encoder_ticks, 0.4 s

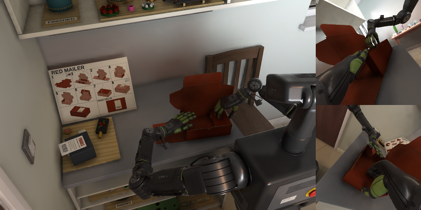R joints 47 30 -39 89 83 -77 -46, 499 -87 844, 3 14 -99, 13 98 14, 39, tips 15 20 124, 21 74 126, 3 75 125, -12 73 122, -27 76 109. L joints 36 41 -47 75 132 -51 -83, 511 123 787, 10 -63 -77, -32 71 -62, 30, tips 55 -104 74, 27 -144 97, 4 -154 102, -17 -145 98, -40 -123 85. Torso joints 363. Base. Camera -335 487 1794, 72 -19 -66, -29 -96 -3
2578,2390,1599,3058,2987,1171,1527,39,15,20,124,21,74,126,3,75,125,-12,73,122,-27,76,109,2460,2512,1509,2896,3554,1463,1107,30,55,-104,74,27,-144,97,4,-154,102,-17,-145,98,-40,-123,85,363,0,0,2048

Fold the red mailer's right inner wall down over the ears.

2612,2360,1539,3035,2916,1141,1570,38,15,20,125,21,73,126,4,74,125,-13,73,122,-27,76,109,2459,2509,1506,2891,3551,1462,1106,31,56,-103,75,27,-144,97,5,-153,101,-17,-144,98,-40,-122,87,363,0,0,2048
